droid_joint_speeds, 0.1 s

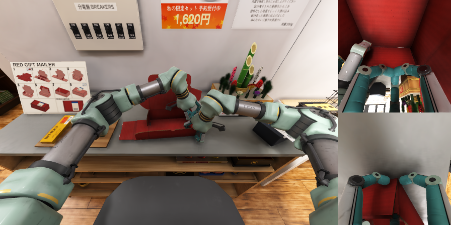R joints 80 39 -84 114 -136 100 94, 486 -132 11, 18 13 -98, -65 76 -2, 25, tips 0 -20 133, 17 10 132, -18 10 133. L joints 83 5 -76 75 -124 90 80, 560 -124 72, 10 -41 -90, 79 59 -18, 0, tips 0 5 131, 4 -6 131, -7 -4 132. Torso joints 256. Base. Head 0 42. Camera 107 -1 498, 74 0 -67, 0 -100 0

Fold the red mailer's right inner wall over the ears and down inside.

[-0.07, -0.01, 0.08, 0.02, -0.13, 0.02, 0.33, 0.83, 0.000, 0.000, 0.000, 0.000, 0.000, 0.000, 0.000, 0.000, 0.000, 0.02, 0.01, 0.01, 0.02, 0.01, 0.02, 0.01, 1.00, 0.000, 0.000, 0.000, 0.000, 0.000, 0.000, 0.000, 0.000, 0.000, 0.000, 0.000, 0.000, 0.00, 0.00, 0.00]
